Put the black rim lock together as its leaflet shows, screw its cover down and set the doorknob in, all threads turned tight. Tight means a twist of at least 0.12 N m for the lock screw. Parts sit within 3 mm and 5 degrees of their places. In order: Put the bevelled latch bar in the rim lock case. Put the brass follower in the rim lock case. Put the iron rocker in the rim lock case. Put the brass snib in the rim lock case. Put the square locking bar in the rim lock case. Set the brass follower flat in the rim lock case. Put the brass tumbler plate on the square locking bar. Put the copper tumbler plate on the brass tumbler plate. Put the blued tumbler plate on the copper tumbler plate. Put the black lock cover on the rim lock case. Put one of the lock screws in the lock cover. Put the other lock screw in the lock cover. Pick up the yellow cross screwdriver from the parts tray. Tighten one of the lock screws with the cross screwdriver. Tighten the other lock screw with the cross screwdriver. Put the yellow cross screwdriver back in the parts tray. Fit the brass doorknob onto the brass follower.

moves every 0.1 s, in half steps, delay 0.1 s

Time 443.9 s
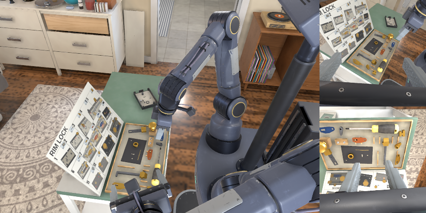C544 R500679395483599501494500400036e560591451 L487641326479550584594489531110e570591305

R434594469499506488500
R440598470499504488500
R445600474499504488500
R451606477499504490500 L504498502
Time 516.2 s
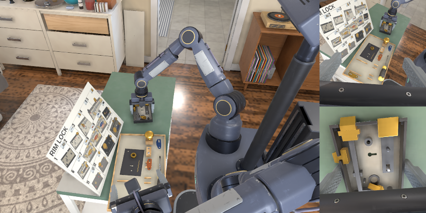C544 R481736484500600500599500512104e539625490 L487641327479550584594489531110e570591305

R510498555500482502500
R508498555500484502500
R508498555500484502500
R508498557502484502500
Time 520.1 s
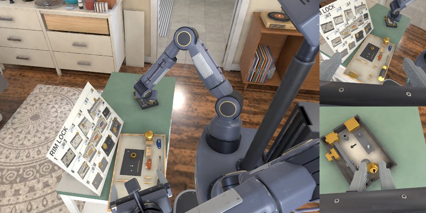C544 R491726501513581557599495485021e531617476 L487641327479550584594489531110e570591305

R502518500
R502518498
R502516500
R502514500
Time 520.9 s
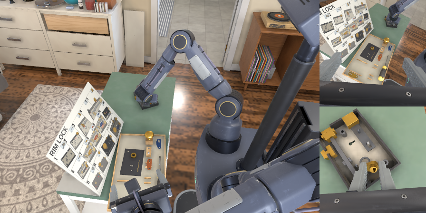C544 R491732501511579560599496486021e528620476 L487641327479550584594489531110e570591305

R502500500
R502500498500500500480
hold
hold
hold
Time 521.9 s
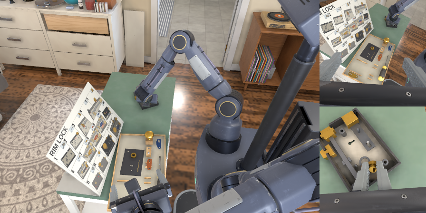C544 R491732501511579560599496486013e527621476 L487641327479550584594489531110e570591305

R500478502494494497500e521488512
R498476504479482488500
R495482507464468480500
R491488509449452476500e567514573
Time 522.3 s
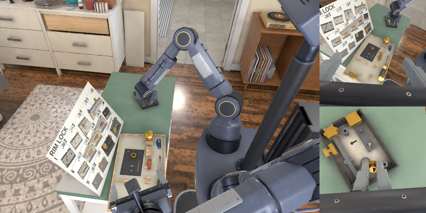C544 R491729501511584553599489495013e531619478 L487641326479550584594489531110e570591305

R489490511437440475500e582542601
R492494515433434479500e575554594
R491496513434432487500e554556570
R491498509443440496500
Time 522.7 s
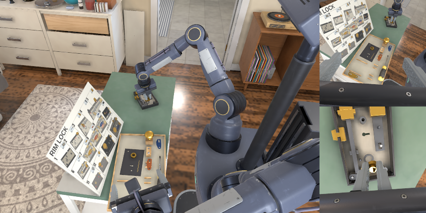C544 R488727504511598517589482543013e546625494 L487641327479550584594489531110e570591305

R493500507454450501500
R496506504470466501500
R500508502482480502500
R500506500
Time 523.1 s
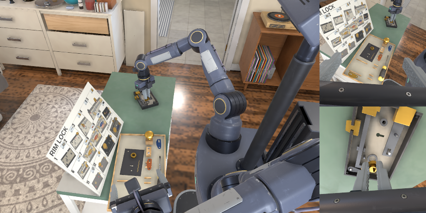C544 R487728505510599492571498570013e551634503 L487641327479550584594489531110e570591305

hold
hold
hold
R502500500
R502502500
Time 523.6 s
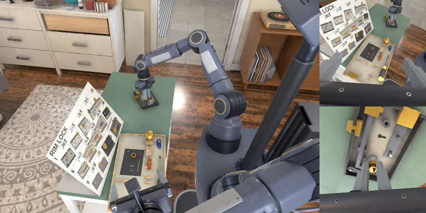C544 R487729505510599490570500572013e551636503 L487641327479550584594489531110e570591305

R502504500
R502504500
R502504500
R502506500
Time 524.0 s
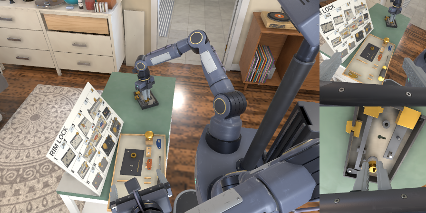C544 R487730505510599490570500572013e551636504 L487641327479550584594489531110e570591305

R502506500
R502508498
R502508498
R502508498
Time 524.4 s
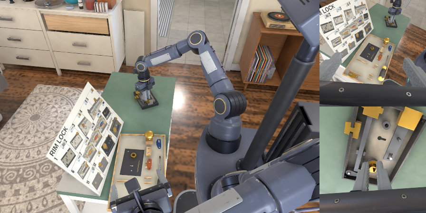C544 R487732505510599490570500572013e551637504 L487641327479550584594489531110e570591305

R502506500
R502504500
hold
R502498500
hold
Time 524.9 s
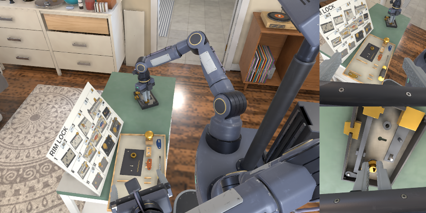C544 R487732505510599490570500572013e550638504 L487641327479550584594489531110e570591305

hold
hold
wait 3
R502500496500504500500
R502500496500506500500
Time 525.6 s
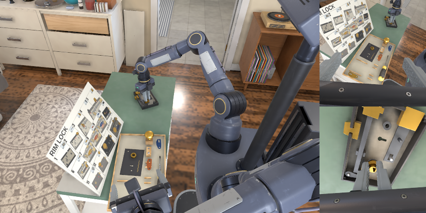C544 R487732505510599490570500572013e550638504 L487641327479550584594489531110e570591305

R504500498
hold
hold
R502498502
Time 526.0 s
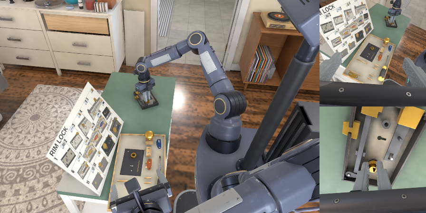C544 R487733505510599490572500570013e550638504 L487641327479550584594489531110e570591305

hold
R500498502
R500498500
hold
R500498498
hold
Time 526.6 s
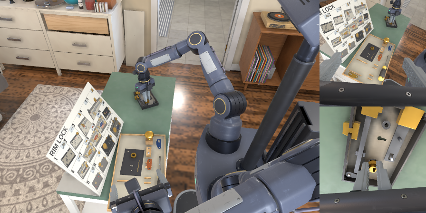C544 R487733505510599490572500570013e550638504 L487641327479550584594489531110e570591305

R502498498
R502500500
hold
R502500500
R502500500
hold
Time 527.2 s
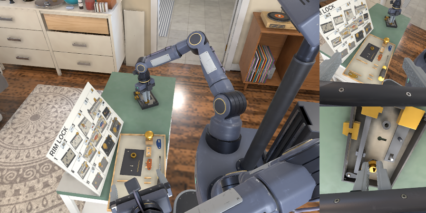C544 R487733505510599490572500570013e550638504 L487641327479550584594489531110e570591305

R502500500
hold
hold
R502500500500500500518
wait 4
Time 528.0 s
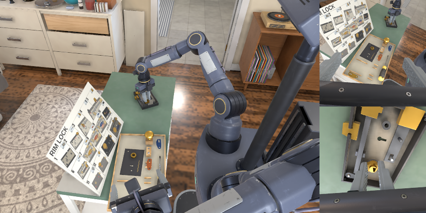C544 R487733505510599490572500570025e550638504 L487641327479550584594489531110e570591305

R502498498
R502494498
R500480496
R494470487502502504500
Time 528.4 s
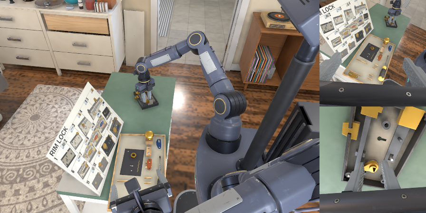C544 R487733505510599490572500570031e550638504 L487641327479550584594489531110e570591305

R479470460509508509500
R469482439515514512500
R467498437515514512500
R477510454511510509500
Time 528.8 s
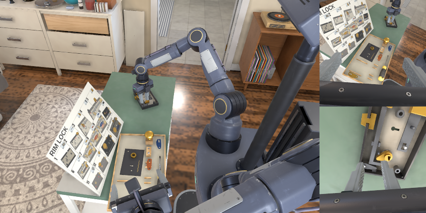C544 R482728497503600497576500565031e549632501 L487641327479550584594489531110e570591305

R489516477505506506500
R497516492
R502514500
R502512500
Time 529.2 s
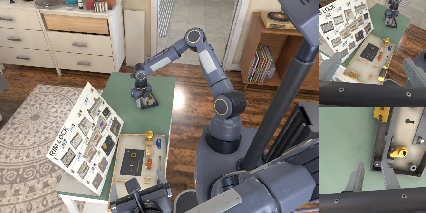C544 R480732492500600500578500562031e546631498 L487641327479550584594489531110e570591305

R502508500
R502506500
hold
R502502500
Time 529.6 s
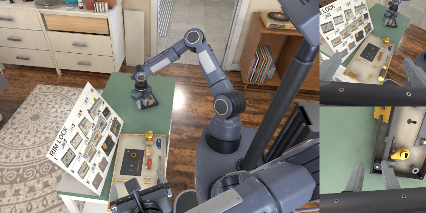C544 R480734493500600500578500562031e546632499 L487641327479550584594489531110e570591305

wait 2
R502502500
R502502500500498500500
R502502500500494500500
R502502500500490500500
R502502500500484500500
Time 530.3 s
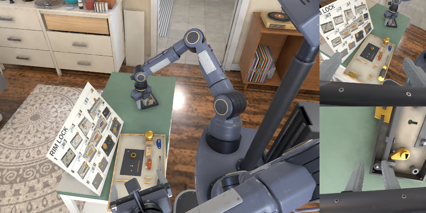C544 R480734492500600500577500564031e545632499 L487641327479550584594489531110e570591305

R502502500500480500500
R504502500500476500500
R504502500500476502500
R504502498500476502500
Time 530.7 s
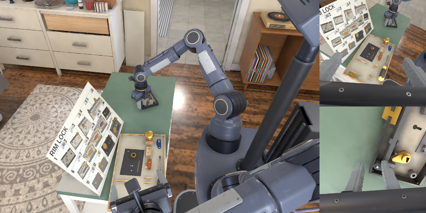C544 R480734492500600500567500574030e546633499 L487641327479550584594489531110e570591305

R502502500500478500500
R502502500498482500500
R502502500498488500500e505510508
hold
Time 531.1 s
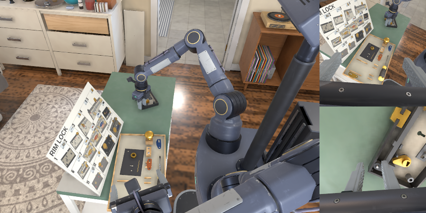C544 R480734492500600500556500583031e546633500 L487641327479550584594489531110e570591305

R502502500500498500500
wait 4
R500502502
hold
hold
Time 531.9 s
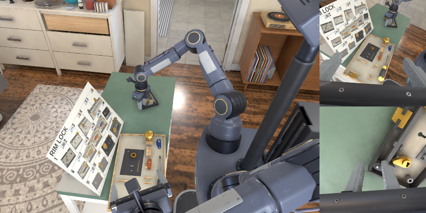C544 R480734492500600500555500584031e546634501 L487641327479550584594489531110e570591305

R500502502
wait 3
R502498502
R502494502
R502482500
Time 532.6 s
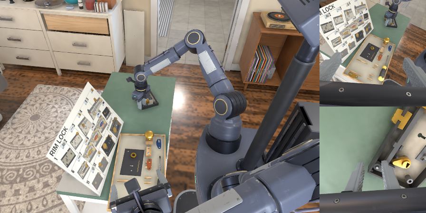C544 R480734492500600500555500584031e546634501 L487641327479550584594489531110e570591305

R500468504
R493460527500512500500
R484462556500526500540
R475470585500540500540
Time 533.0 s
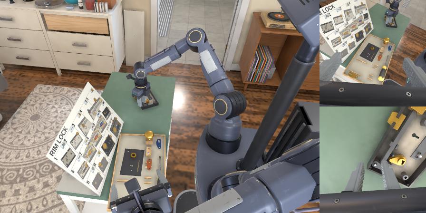C544 R480729495500600500557500582031e548632500 L487641327479550584594489531110e570591305

R473484602500546500540
R468498612500552500540
R470508606502550500540
R476518589502542500537
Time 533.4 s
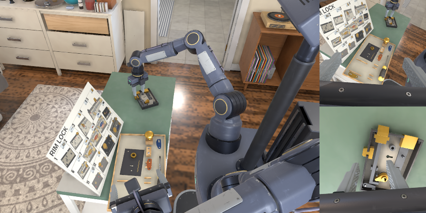C544 R474725514500600499579500561055e545637501 L487641327479550584594489531110e570591305

R481522567502530502500
R490522537502516502500
R496518517502508502500
R500510502
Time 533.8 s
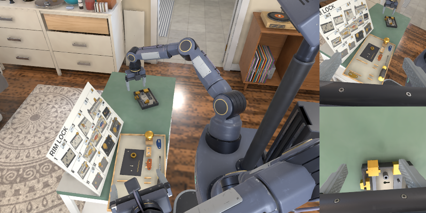C544 R470729529500600500591500541092e539646502 L487641327479550584594489531110e570591305

hold
R502498500500500500500
R502498500
hold
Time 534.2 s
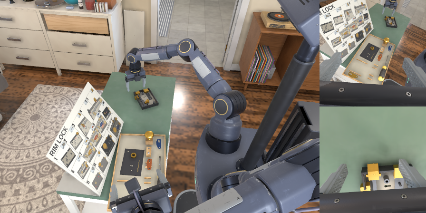C544 R470731529500600500592500540092e539647502 L487641327479550584594489531110e570591305

hold
hold
R502506498e498510504
R502516498e501516506
R502522498
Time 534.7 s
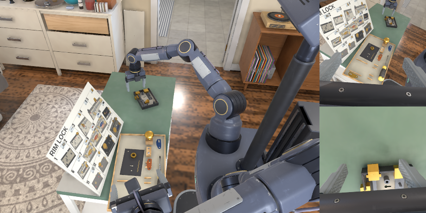C544 R469732529500600500592500540092e539647502 L487641327479550584594489531110e570591305

R502524498
R502518500
R502512498
hold
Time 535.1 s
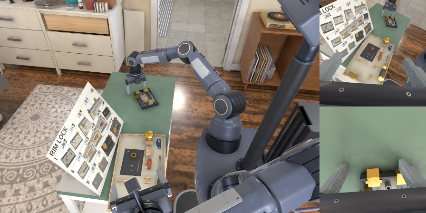C544 R470736529500600500592500540092e539650503 L487641327479550584594489531110e570591305

R504500496
R504498496
R504498496
hold
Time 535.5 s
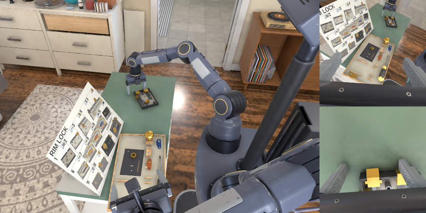C544 R470737529500600500592500540092e539650503 L487641327479550584594489531110e570591305

R504498496
hold
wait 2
R500498500
R500498500500500500460
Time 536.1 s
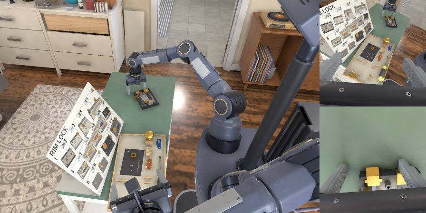C544 R470737528500600500592500540092e539650503 L487641327479550584594489531110e570591305

R500498500500500500460
R502498498500500500460
R502498498500500500460
R502498500500500500460
